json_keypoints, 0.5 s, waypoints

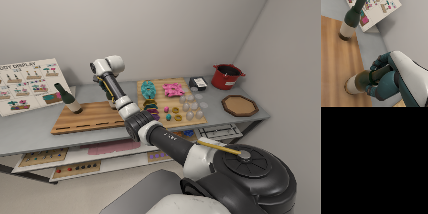R 698 -104 177, 3 -1 -100, 91 42 3, 39, tips 15 19 124, 24 73 125, 6 73 126, -10 43 56, -22 42 51. Base. Head -35 45. Camera 85 -49 622, 54 -40 -74, -57 -82 3
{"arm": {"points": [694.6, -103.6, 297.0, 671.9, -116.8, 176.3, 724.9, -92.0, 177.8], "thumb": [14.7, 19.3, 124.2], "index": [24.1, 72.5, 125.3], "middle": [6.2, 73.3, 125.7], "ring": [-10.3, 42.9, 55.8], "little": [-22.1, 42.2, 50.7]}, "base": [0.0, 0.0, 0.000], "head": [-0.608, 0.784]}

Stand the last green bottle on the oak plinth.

{"arm": {"points": [694.2, -103.4, 295.3, 662.0, -121.1, 174.4, 733.9, -87.4, 176.4], "thumb": [14.5, 9.1, 124.2], "index": [23.3, 83.4, 125.2], "middle": [6.2, 84.5, 124.8], "ring": [-10.3, 41.4, 59.8], "little": [-22.1, 40.7, 52.7]}, "base": [0.1, -0.1, 0.000]}
